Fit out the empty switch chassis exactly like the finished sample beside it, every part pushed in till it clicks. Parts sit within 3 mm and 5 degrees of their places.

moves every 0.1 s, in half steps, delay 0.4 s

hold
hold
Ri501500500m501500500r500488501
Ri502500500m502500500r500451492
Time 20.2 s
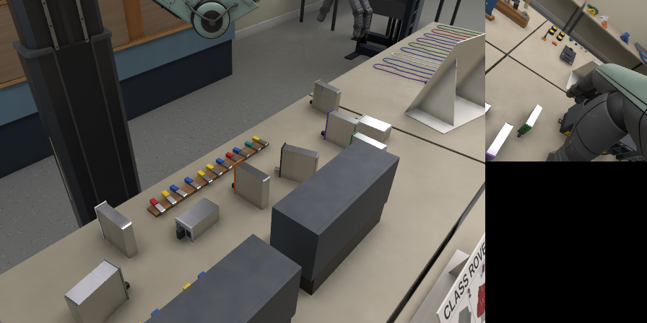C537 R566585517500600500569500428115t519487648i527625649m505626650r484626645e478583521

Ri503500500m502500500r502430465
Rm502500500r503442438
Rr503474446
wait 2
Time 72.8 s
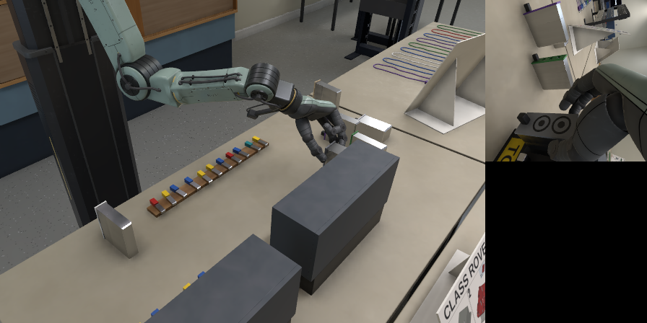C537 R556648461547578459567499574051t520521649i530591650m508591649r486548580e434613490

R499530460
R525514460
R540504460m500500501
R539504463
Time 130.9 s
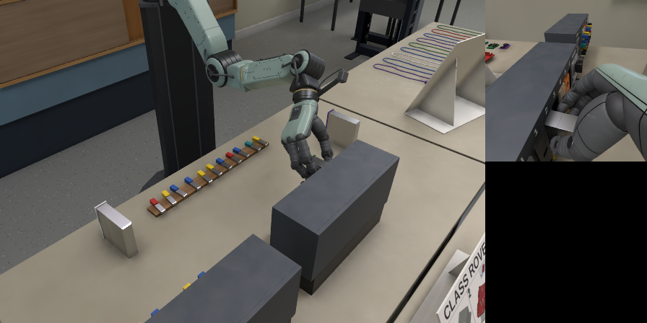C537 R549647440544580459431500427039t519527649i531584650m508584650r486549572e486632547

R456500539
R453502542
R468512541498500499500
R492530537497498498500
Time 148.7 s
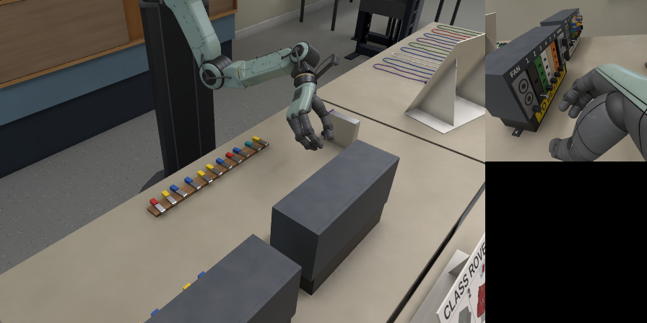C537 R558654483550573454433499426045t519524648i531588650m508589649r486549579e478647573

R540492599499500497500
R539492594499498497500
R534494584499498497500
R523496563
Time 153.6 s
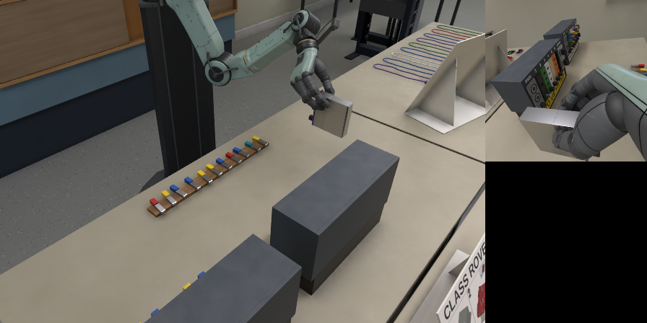C537 R559636500554570452433501426021t519536648i530576650m508576649r486551568e480647579

R443498412
R443498412497500498500
R443498412
R443498412
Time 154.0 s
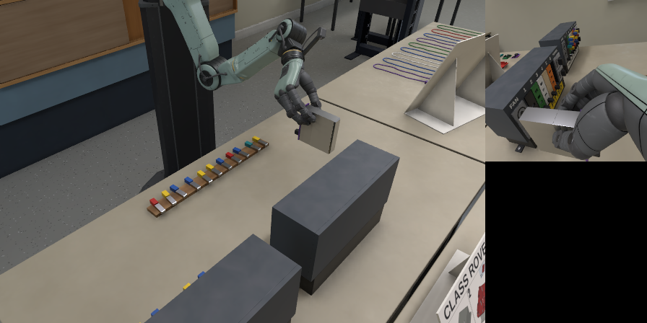C537 R546636480554569452433501426021t519536648i530576650m508576649r486551568e474648572

R443498412
R443498412
R443498412
R445508413
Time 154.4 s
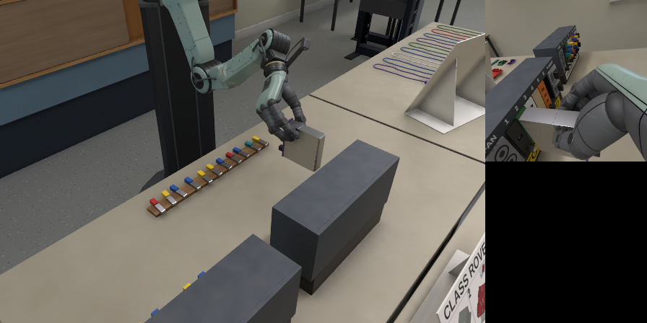C537 R534636460555569452434500425021t519536648i530576650m508576649r486551568e470647564

R448526419
R462546439
R480558467
R495550490
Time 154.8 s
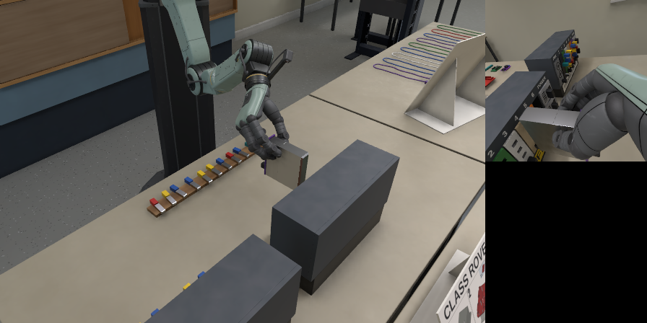C537 R521636441555569452434500425021t519536648i530576650m508576649r486551568e467644554

R500524500
hold
R499500502498500499500
hold
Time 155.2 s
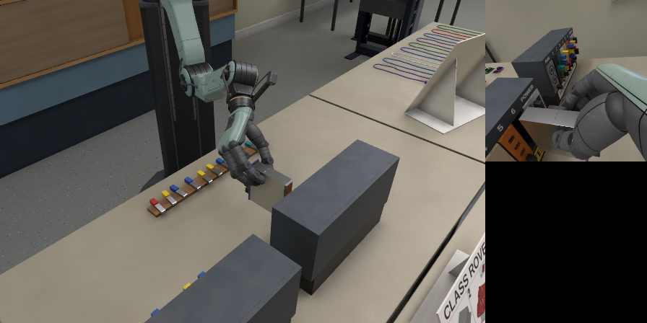C537 R513645427555569452434500425021t519536648i530576650m508576649r486551568e463643550

hold
R516498489500502500500
R528498477
R528496477501502498500
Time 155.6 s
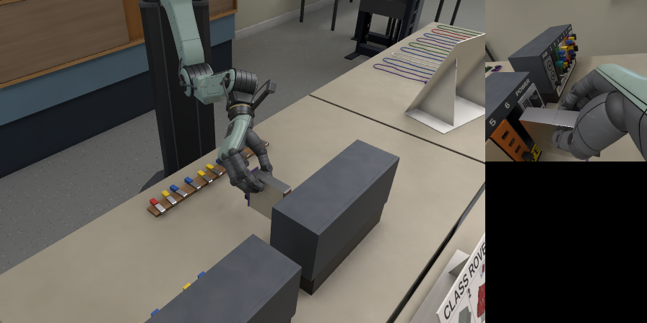C537 R513648427555568451433500425021t519536648i530576650m508576649r486551568e462644551

R518498485
R513496489
R510498492
R506498494
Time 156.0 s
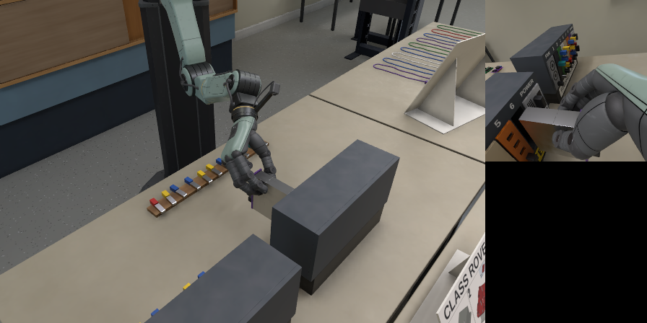C537 R516648424554568451433500426021t519536648i530576650m508576649r486551568e464642548

hold
hold
R499498502
hold
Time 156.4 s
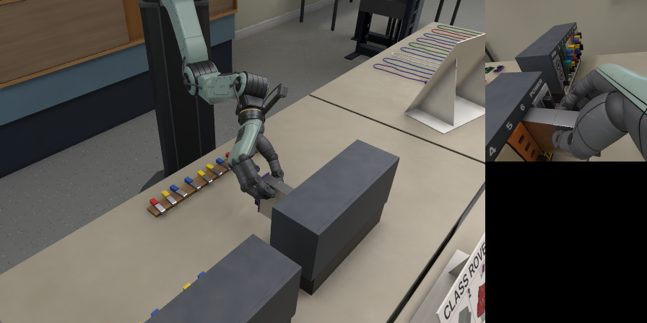C537 R519648422554568451432501426021t519536648i530576650m508576649r486551568e467640545

hold
R511498490
R521498480
R528498477
R525498478
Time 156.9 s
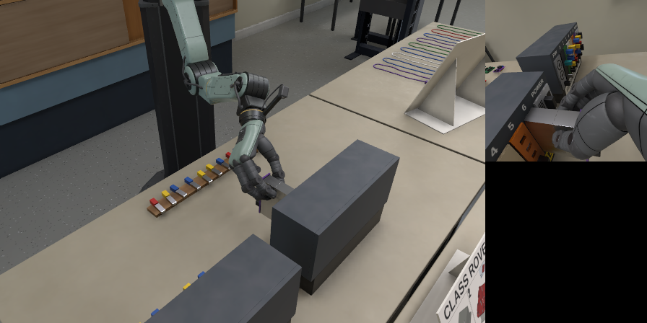C537 R520648421554568451432501426021t519536648i530576650m508576649r486551568e467640545

R514498488
hold
hold
hold
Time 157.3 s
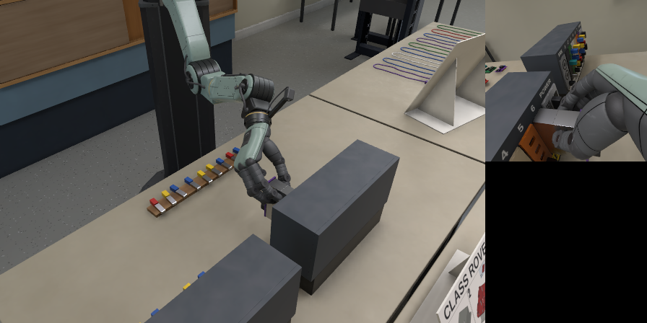C537 R524648418554568451432501426021t519536648i530576650m508576649r486551568e470637542

hold
R500498500t502515496i499493498m499493497
Rt501500500i500499500m500499500
Rt500499500i500501500m500501500
